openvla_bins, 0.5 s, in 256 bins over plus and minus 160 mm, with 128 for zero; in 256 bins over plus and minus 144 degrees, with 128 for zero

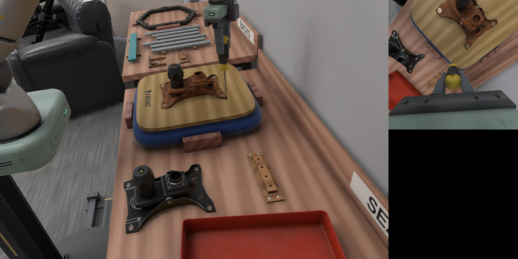R 82 -232 878, 11 81 58, 48 -55 68, 31. Base. Camera 624, -11 -81 -58

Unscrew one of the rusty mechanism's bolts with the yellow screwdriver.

126 102 190 127 118 121 50 128 128 128
